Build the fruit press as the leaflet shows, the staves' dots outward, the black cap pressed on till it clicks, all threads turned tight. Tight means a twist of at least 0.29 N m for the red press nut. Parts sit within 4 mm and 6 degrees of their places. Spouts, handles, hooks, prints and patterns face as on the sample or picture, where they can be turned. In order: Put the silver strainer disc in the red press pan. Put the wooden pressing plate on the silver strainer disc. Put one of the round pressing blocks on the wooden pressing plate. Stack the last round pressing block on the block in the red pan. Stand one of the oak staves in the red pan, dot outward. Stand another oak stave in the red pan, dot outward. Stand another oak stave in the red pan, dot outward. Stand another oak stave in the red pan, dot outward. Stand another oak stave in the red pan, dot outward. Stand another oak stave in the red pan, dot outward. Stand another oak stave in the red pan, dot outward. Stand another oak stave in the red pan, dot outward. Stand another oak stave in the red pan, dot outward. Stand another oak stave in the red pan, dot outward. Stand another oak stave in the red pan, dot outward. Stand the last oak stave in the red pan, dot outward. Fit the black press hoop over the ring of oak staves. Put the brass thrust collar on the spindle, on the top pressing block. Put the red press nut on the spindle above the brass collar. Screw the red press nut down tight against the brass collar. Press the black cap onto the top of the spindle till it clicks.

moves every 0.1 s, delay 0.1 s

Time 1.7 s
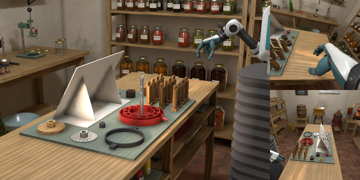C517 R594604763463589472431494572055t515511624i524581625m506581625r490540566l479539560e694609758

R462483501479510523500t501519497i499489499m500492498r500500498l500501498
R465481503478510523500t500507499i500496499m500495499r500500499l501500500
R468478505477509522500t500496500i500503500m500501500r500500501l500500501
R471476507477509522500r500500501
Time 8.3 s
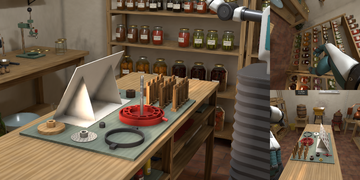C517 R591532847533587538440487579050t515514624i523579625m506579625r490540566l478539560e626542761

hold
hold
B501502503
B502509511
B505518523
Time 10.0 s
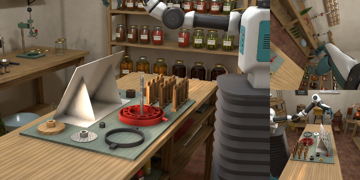C517 R468532729508586550407488536050t515514624i523579625m506579625r490540566l478539560e546542680

B509538548
B507529537
B505519525
B502509512
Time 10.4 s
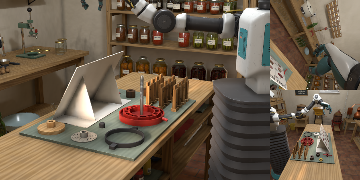C517 R450532691501586551403488523050t515514624i523579625m506579625r490540566l478539560e533542651

hold
hold
hold
hold
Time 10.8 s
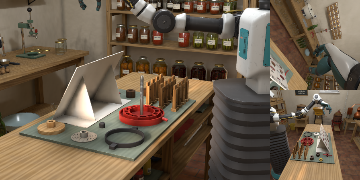C517 R449532690500587550403487522050t515514624i523579625m506579625r490540566l478539560e531542647

hold
hold
hold
hold
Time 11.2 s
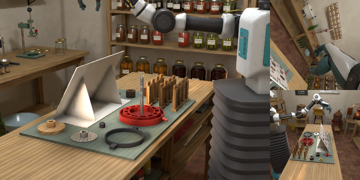C517 R449532689500586550403488522050t515514624i523579625m506579625r490540566l478539560e531542646

hold
hold
R501504499497500500500
R501512500494501501500
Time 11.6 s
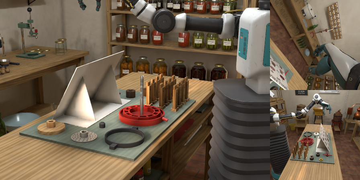C517 R449532690500587550403488522050t515514624i523579625m506579625r490540566l478539560e531542646

R501525504488502501500
R500535506484503502500
R500541508481504502500
R501540507481504503500
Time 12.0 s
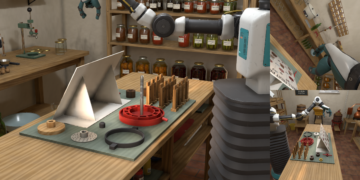C517 R448544691500594534404490527050t515514624i523579625m506579625r490540566l478539560e531547650

R501531505485503503500
R501520502490502502500
R501508500
R502501499
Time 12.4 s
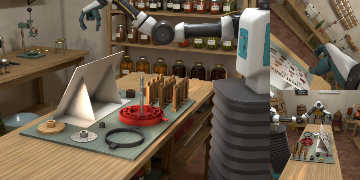C517 R448556692498599516406493532050t515514624i523579625m506579625r490540566l478539560e533556656

hold
hold
hold
hold
R504501493499499501500t500501500
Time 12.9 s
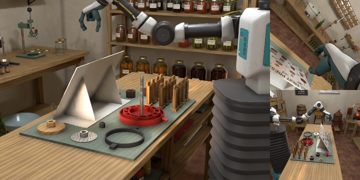C517 R448557692498599516406493532050t515514624i523579625m506579625r490540566l478539560e533556657

R507505485498498501500t500509500i500496500m500497500r500500499l501500499
R512512472496497502500t500501500i501500500m500500501r499500500l501500500
R516517462495496502500t500511499i500495500m500495500r500500499l500500499
R519521455494496502500t500497500i500501500m500499500r500500501l500500501
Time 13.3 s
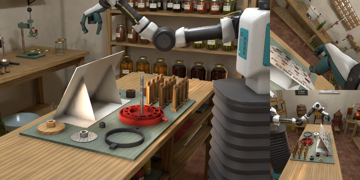C517 R451560685496599512405492530045t515519624i524577625m506578625r490540566l479539559e534562656

R520522452493495502500i500501500l500500501
R520523452493495502500i500502500l501500500
R520524452493495502500m500501500
R519524452493495502500
